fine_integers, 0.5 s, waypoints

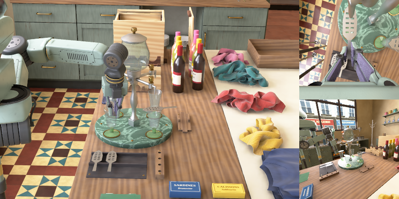R 494 328 152, -7 27 -96, 96 27 1, 9. Base. Camera 631 -1104 858, 0 91 -42, 100 1 2
49414,32847,15222,-17528,-23260,-2554,922,0,0,0

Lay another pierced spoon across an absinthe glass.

49489,32801,14282,-17530,-23256,-2556,38,-1,21,0
